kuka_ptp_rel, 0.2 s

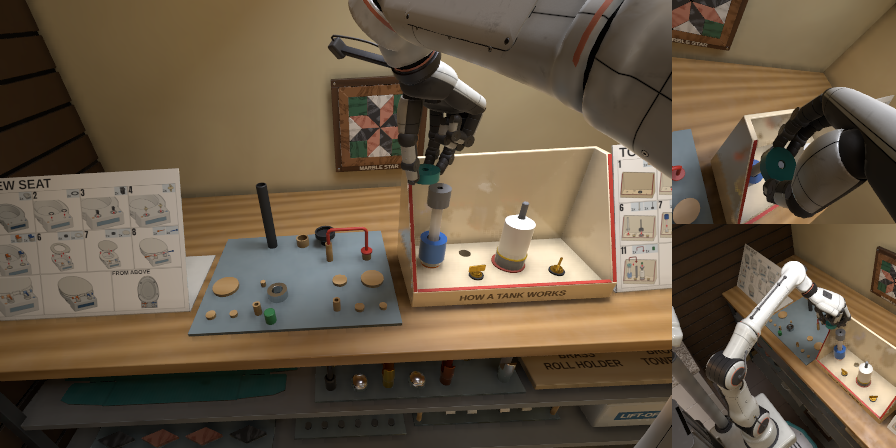R joints -20 -5 89 -64 98 38, 554 56 274, 0 0 -100, 67 -74 -1, 43, tips 22 34 176, 34 98 177, 9 99 178, -14 61 80, -31 59 72. Torso joints 357. Base. Camera -14 215 531, 84 1 -54, -2 -100 -5

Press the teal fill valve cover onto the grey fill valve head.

PTP_REL {A1 3.70, A2 0.25, A3 1.20, A4 2.55, A5 -4.23, A6 -0.19}
GRIP(28.6)
